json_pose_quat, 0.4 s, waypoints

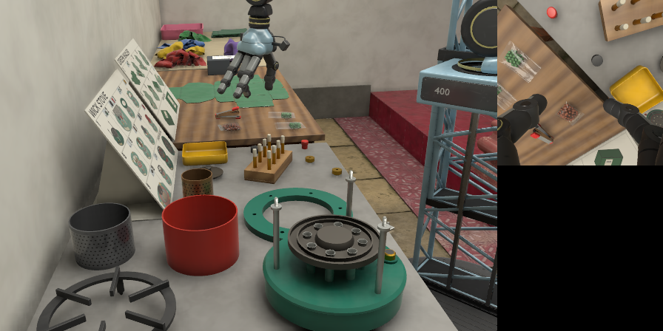R 249 -583 188, 1 -7 -100, 100 5 1, 77, tips 0 -58 176, 30 123 158, 0 43 178, -30 123 158. Base. Camera 1301 381 540, -66 -64 -39, -68 73 -3
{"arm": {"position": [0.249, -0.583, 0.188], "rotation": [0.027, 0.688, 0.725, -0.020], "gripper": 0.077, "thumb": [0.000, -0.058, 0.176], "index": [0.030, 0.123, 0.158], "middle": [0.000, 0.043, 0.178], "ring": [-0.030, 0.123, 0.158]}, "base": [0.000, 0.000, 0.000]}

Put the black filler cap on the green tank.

{"arm": {"position": [0.256, -0.576, 0.163], "rotation": [0.030, 0.853, 0.519, -0.037], "gripper": 0.053, "thumb": [0.000, -0.043, 0.176], "index": [0.030, 0.125, 0.157], "middle": [0.000, 0.031, 0.178], "ring": [-0.030, 0.125, 0.157]}}
